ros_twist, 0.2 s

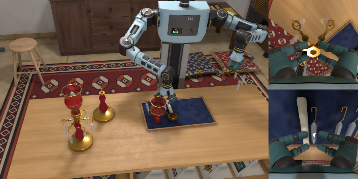R 472 -121 34, 0 1 -100, 15 -99 -1, 20, tips 19 -18 109, 19 18 109, -19 18 109, -19 -18 109. L 397 278 231, 0 1 -100, 76 -65 -1, 21, tips 19 19 109, 19 -19 109, -19 -19 109, -19 19 109. Base. Camera 1699 -316 1118, -78 0 -62, 0 100 1

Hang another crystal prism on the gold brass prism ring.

right_twist: {linear: {x: 0.000, y: 0.000, z: 0.000}, angular: {x: 0.00, y: 0.00, z: 0.00}}
right_gripper: {position: 0.020}
right_thumb: {thumb_x: 0.000, thumb_y: 0.000, thumb_z: 0.000}
right_index: {index_x: 0.000, index_y: 0.000, index_z: 0.000}
right_middle: {middle_x: 0.000, middle_y: 0.000, middle_z: 0.000}
right_ring: {ring_x: 0.000, ring_y: 0.000, ring_z: 0.000}
left_twist: {linear: {x: 0.001, y: 0.000, z: -0.001}, angular: {x: 0.04, y: -0.04, z: 0.65}}
left_gripper: {position: 0.007}
left_thumb: {thumb_x: 0.000, thumb_y: 0.000, thumb_z: 0.000}
left_index: {index_x: 0.000, index_y: 0.000, index_z: 0.000}
left_middle: {middle_x: 0.000, middle_y: 0.000, middle_z: 0.000}
left_ring: {ring_x: 0.000, ring_y: 0.000, ring_z: 0.000}
cmd_vel: {linear: {x: 0.000, y: 0.000}, angular: {z: 0.00}}
